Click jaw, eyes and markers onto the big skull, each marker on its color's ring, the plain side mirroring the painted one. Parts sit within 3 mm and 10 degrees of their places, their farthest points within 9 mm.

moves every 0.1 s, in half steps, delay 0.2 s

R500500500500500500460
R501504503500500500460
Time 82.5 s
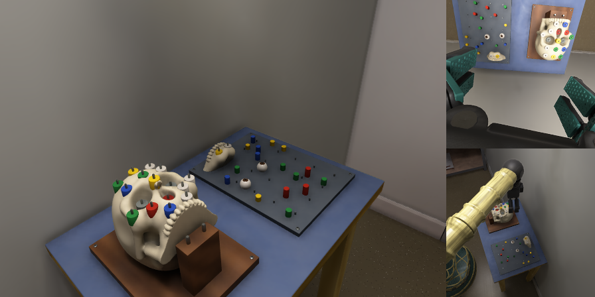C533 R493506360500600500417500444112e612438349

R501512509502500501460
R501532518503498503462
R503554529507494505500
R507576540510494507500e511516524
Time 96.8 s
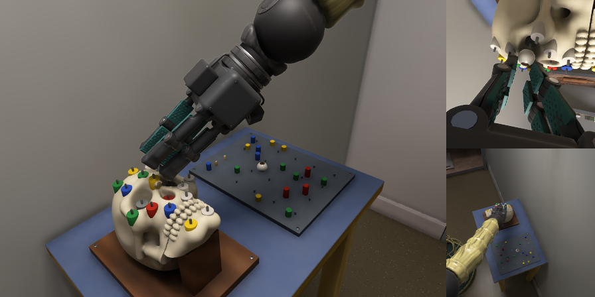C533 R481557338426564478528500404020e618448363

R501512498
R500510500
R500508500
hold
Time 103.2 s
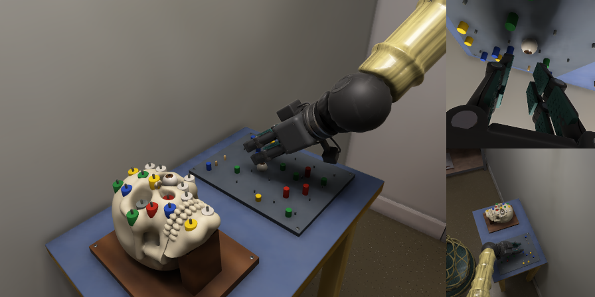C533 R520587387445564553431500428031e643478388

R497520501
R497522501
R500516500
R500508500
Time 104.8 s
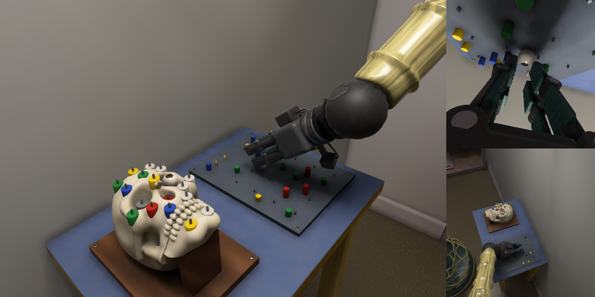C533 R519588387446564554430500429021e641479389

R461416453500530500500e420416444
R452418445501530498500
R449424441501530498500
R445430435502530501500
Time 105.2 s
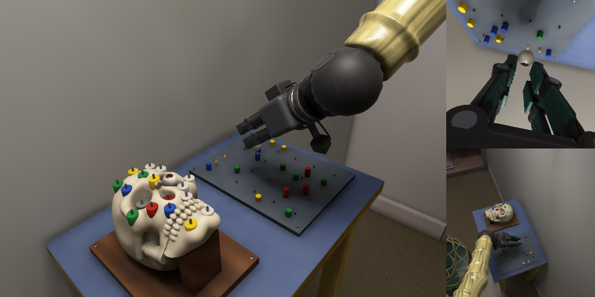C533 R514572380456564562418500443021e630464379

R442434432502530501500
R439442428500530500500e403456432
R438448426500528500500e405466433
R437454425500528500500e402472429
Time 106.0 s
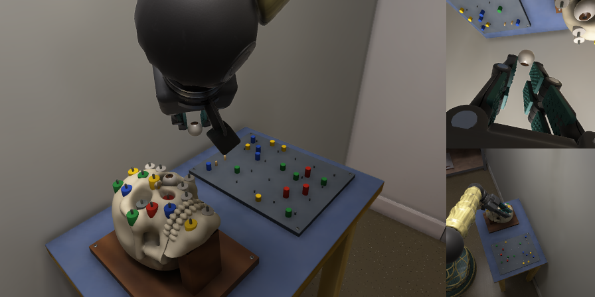C533 R489546350489564576401500485021e587443348

R447526436502528501500e399522441
R461544455502528501500e408530456
R477556473500526500500e422534473
R490548487499520502500e449528487
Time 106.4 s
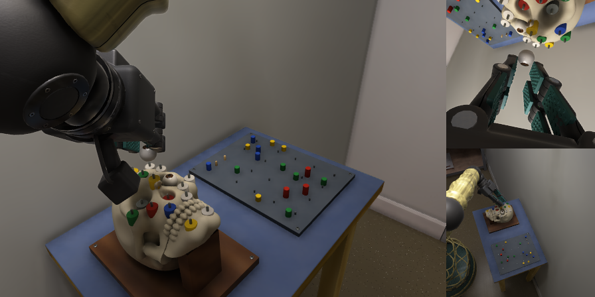C533 R476546333506564577400500507021e563445333

R497532497499512502500e472518494
R500514500500506500500e487510499
hold
hold
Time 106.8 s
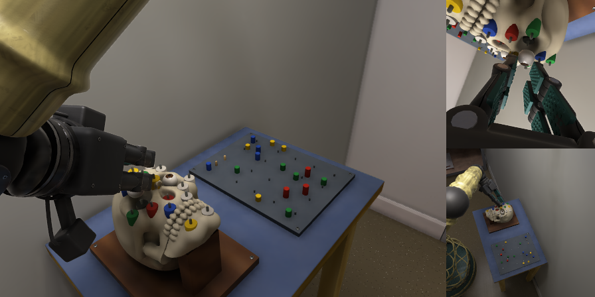C533 R472556329517564575403500523021e551451328

hold
R504504502
R505508504
R503510503
R502508501
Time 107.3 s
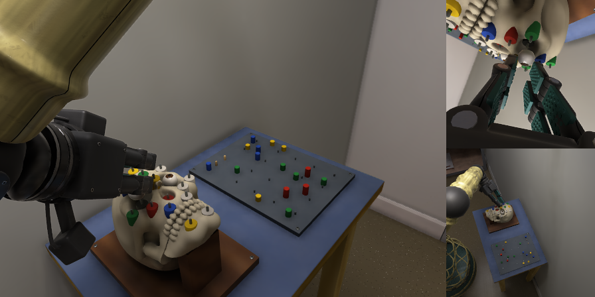C533 R473557329518564575403500524021e551451328

R500508500
R500508500
hold
hold
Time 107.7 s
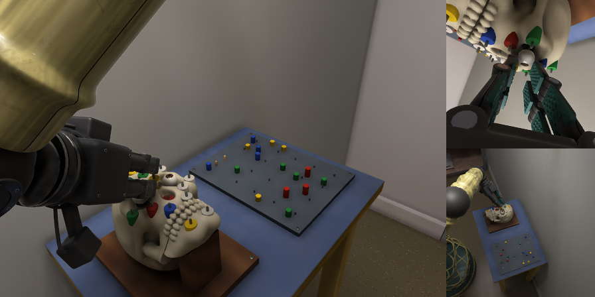C533 R473559330518564575403500523021e550452329

hold
R500500500500500500510
R500498500500500500504
R499490502
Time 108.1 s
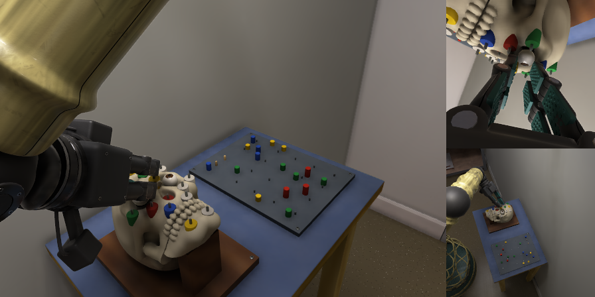C533 R473560330518564575403500523021e550452328

R501484503
R501488503
hold
R499500502
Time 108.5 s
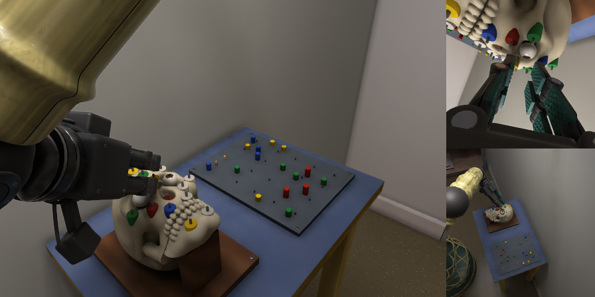C533 R473557330518564575403500523025e551451328

R500500500500500500475
hold
hold
hold
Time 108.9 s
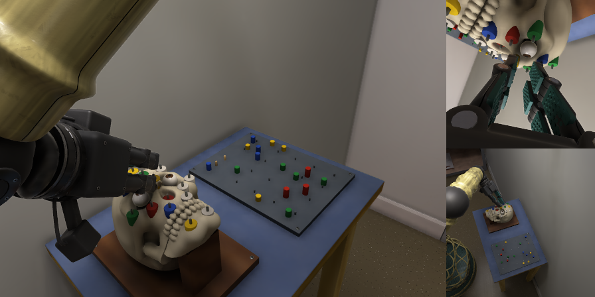C533 R473557330518564575403500523011e551451328

hold
R502510501e496508509
R501522503
R500528504
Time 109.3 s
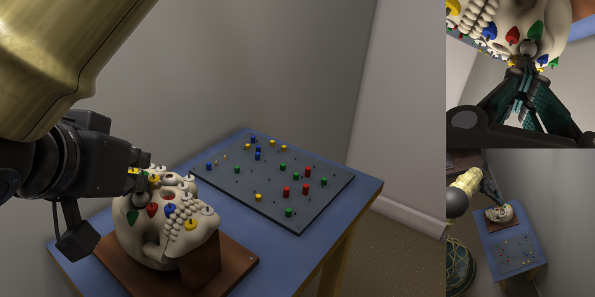C533 R473558330518564575403500523000e551451328

R499536506
R499538506
R499536506
R500516504e500508511
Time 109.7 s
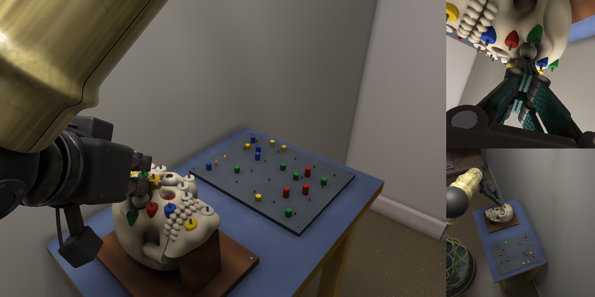C533 R473559330518563575403499523000e550451329

R499496502e509500510
R499492502
hold
hold
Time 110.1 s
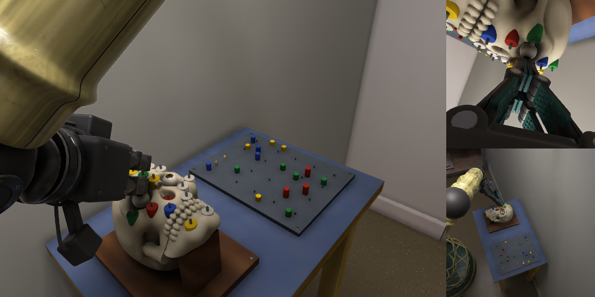C533 R473558330518564575403500523000e551451329

hold
R502490501
R506480502497500501500
R514470513493498501500
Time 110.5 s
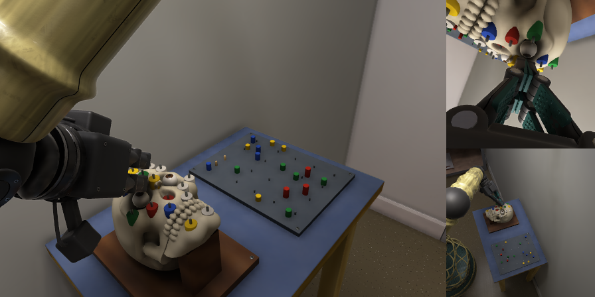C533 R473557330518564575403500523000e551451329

R528470525490498502500e556484542
R549482538486498503500e572488561
R563502551483496504523e583492571
R571520559485496504500e586500574
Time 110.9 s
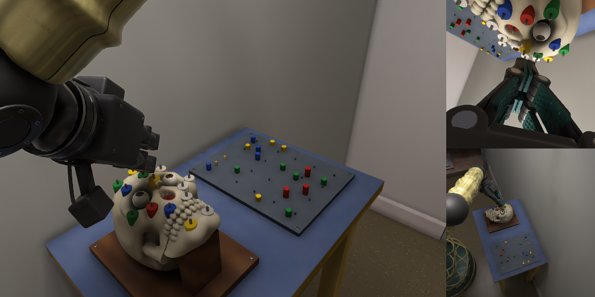C533 R478552334516569571402500522000e559448334

R575534558486496503500e582510577
R573544558484496502500e579518575
R570550556484498502500e576524572
R567556553486498503500e572532570
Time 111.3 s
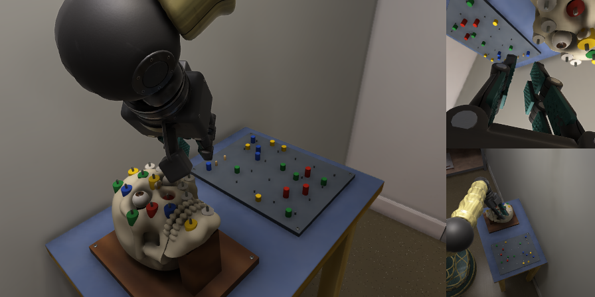C533 R494557347512577563402500519023e577448350

R564562549486496503500e568538569
R557570544484496502500e561542565
R550574541484498502500e552546562
R539570532484498502500e542546555
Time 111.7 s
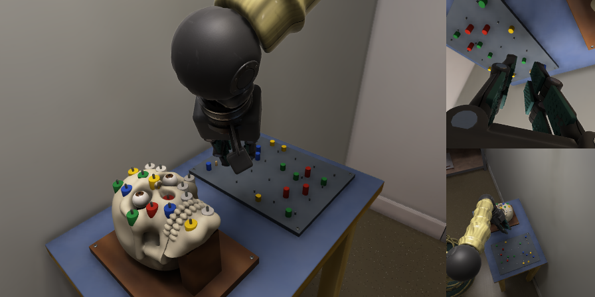C533 R508570358509584554401500516023e593455366

R525562522486496503500e530542546
R515546511488496502500e517534531
R505528504e507522518
R500512500497500501500e501510507
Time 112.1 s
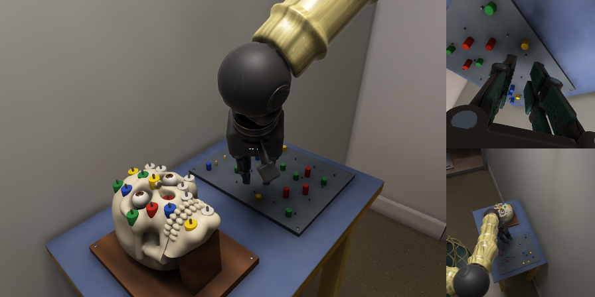C533 R516585365506590544401500513023e602465378

hold
hold
hold
R502514501
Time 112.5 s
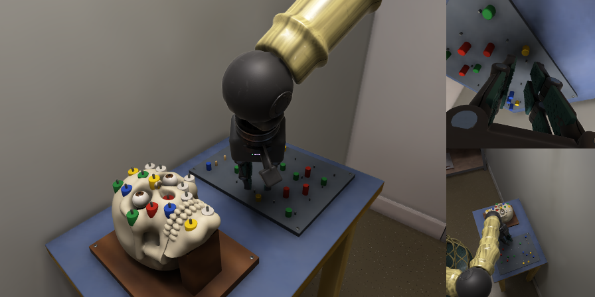C533 R516587365505591542401500513023e603467380

R502526501
R502528501
R500522500
R501512498e495512507
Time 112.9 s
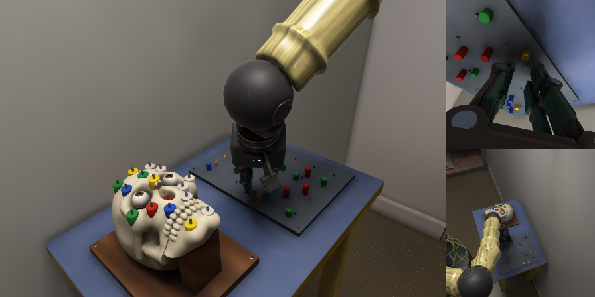C533 R516591365505591542401500513023e602468381

R500504500
hold
hold
R500500500500500500477
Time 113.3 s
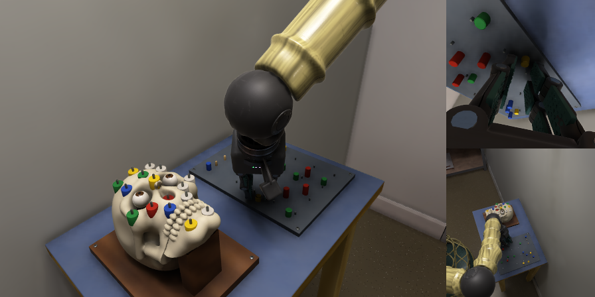C533 R516593365505591542401500513023e601470382

R500500500
hold
hold
R500498500
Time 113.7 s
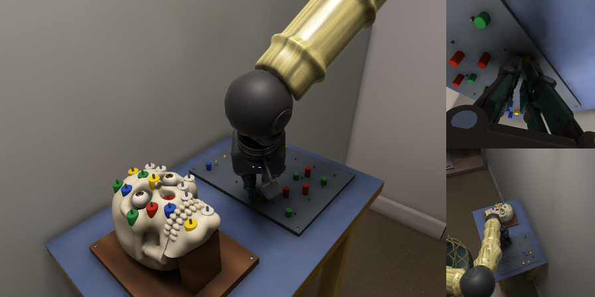C533 R516593365505591542401500513010e601470382

R500488500
R499474497
R496450489
R489430480e516468478
R479418463e506464472
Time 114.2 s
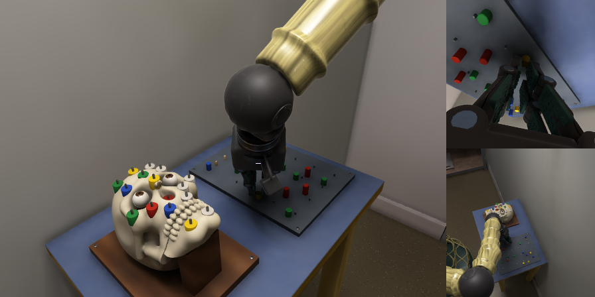C533 R516591365505591542401500513010e602469381

R470418448e490460463
R463422434e475460457
R460430426e465462455
R456442420e455466452
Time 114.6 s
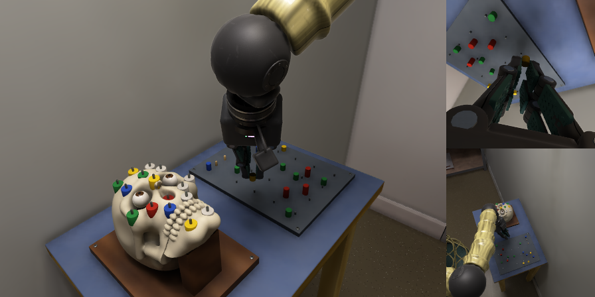C533 R512574358505591542401499513010e604460374

R454448415e449470452
R453456412e443474451
R453464412e441478451
R454476419e442484453
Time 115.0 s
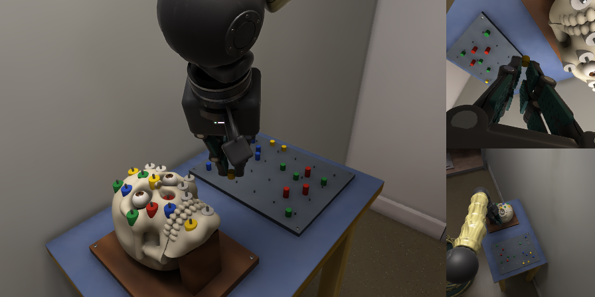C533 R503560340505590542401500513010e594452364

R462488431e448490460
R476502455e460498476
R486512477
R495510491
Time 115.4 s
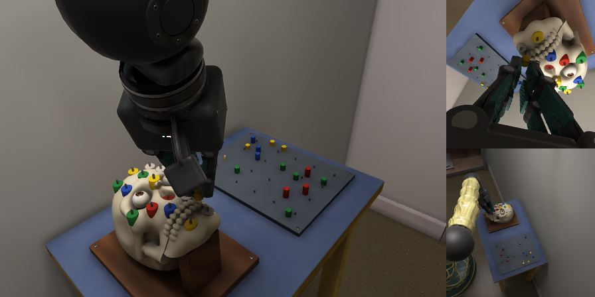C533 R493554322506590542401500513010e582448353

hold
hold
hold
R500506500
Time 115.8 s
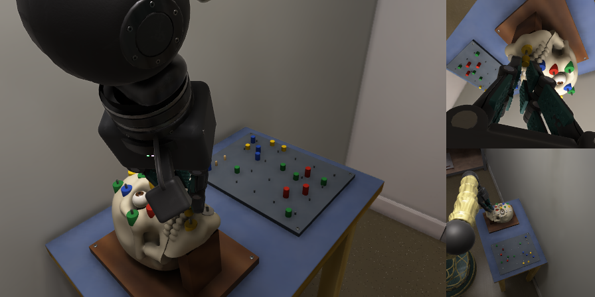C533 R491556319505591542401500513010e579449352

R501512498
R499512497
R498512499
R500514500
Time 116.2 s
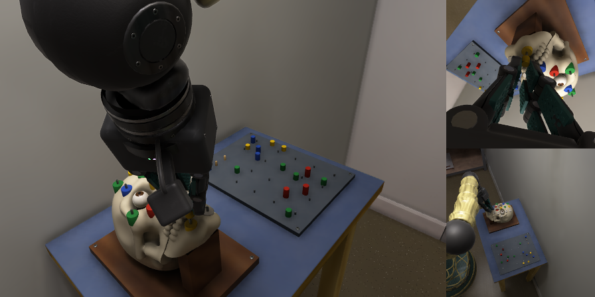C533 R492557319505591542401500513010e578449352

R501516503
R499520502
R499520502e491512507
hold
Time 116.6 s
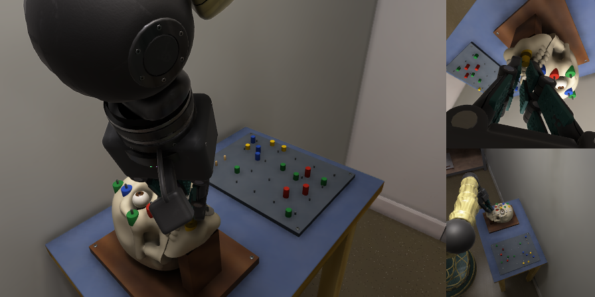C533 R492559319505591542401499513010e577449351

hold
hold
R499506502
R500502500
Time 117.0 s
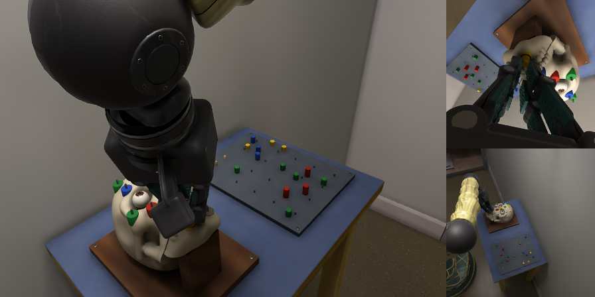C533 R492560319505591542401500513010e577450352

hold
R500502500500500500510
R500502500500500500507
hold
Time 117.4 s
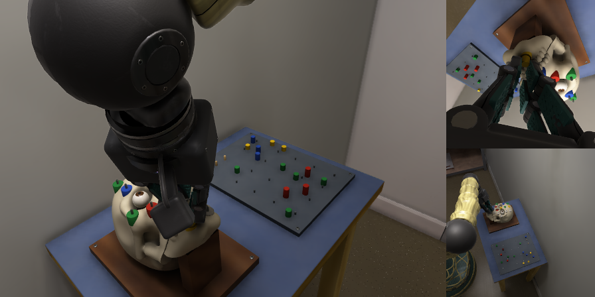C533 R492560319505591542401500513010e577450352

hold
R500496500
R499490502
R501480503
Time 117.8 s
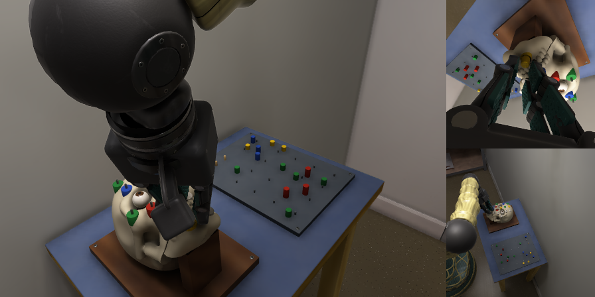C533 R492560319505591542401500513017e577450352

R509468508e524492504
R519462517e536492511
R531476529e546496520
R544496541501500498506e552500527
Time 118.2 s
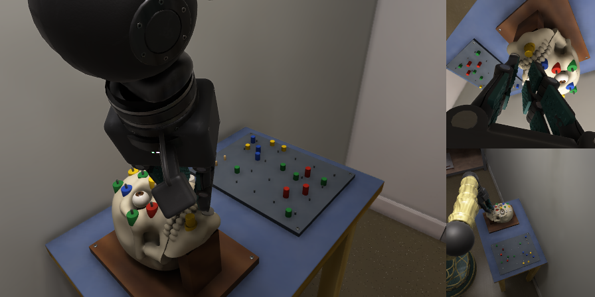C533 R493555321505591542401500513017e580448352

R556518552e557508535
R562536559e559514541
R562550559e554520543
R559556556e547524542
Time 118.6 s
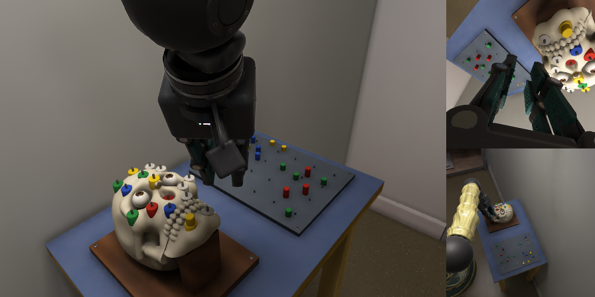C533 R503555330506590542401500513023e591449358

R558560553e544526541
R557564551e540528539
R553568549e532530538
R547568547e528532536
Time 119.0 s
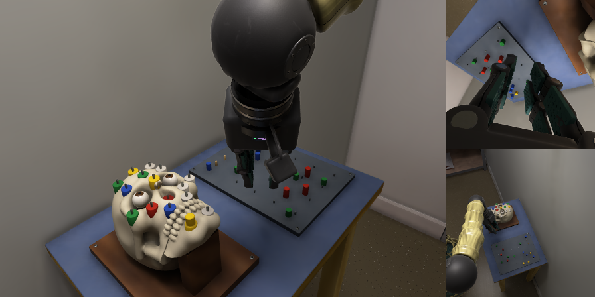C533 R516568343506591542401500513023e602454368

R540562539500500500500e521530531
R533552529e513526525
R520538515e504518517
R508524506
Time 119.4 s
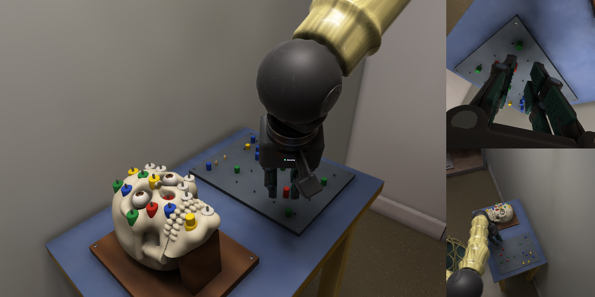C533 R526583353506591542401500513023e609461376

R502512501
hold
R500500500
hold
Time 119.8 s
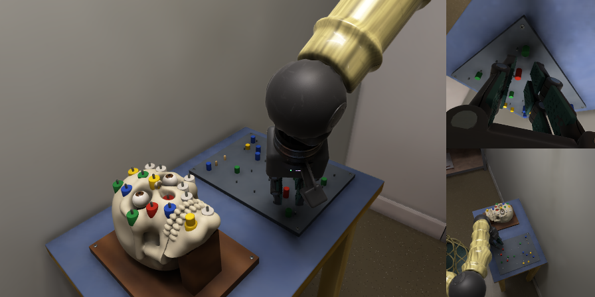C533 R528587354506591542401500513023e609464378

R500502500
R502512501
R502522501
R502524501
R500518500
R500510500
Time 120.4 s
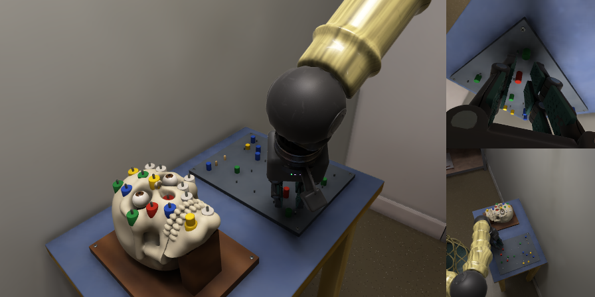C533 R529590355506591542401500513023e607465379

hold
hold
R499500497500500500477
hold
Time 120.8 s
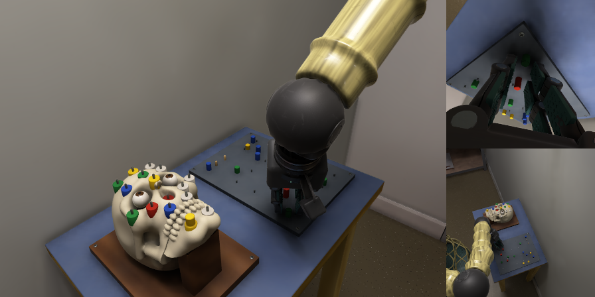C533 R529593355506591542401500513023e606466379

R500500500
hold
R500498500
R498488499e508500501
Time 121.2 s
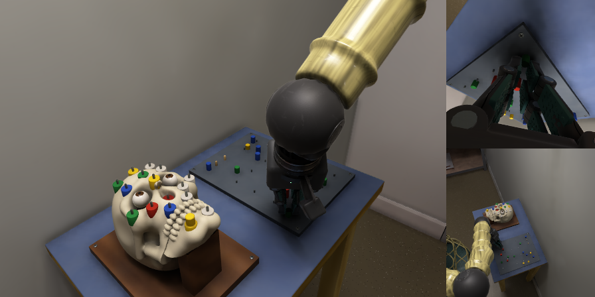C533 R529593355506591542401500513010e605466379

R498474499e516492498
R491450496500498500500e521478487
R479430489e518468477
R459420478500498500500e503466468
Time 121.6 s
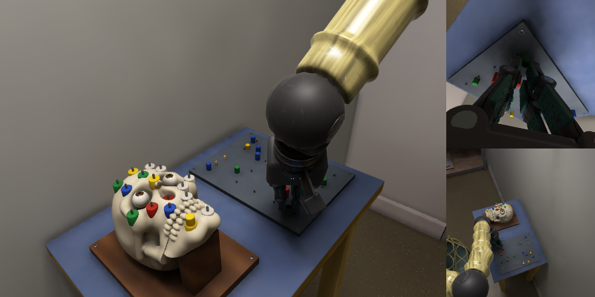C533 R528590355506591542401500513010e607465379

R441418470500496500500e483466464
R428424465e463468464
R421430462500496500500e450472463
R416440457500496500500e441480464
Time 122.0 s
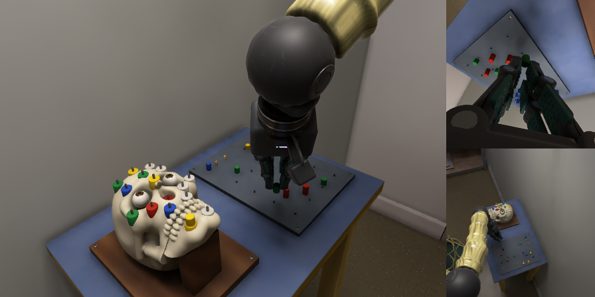C533 R520573350504591542401500511010e608458373

R412448456500496500500e435484463
R411454455500496500500e429488463
R407462453500496500500e426492464
R405470453499496502500e421498462
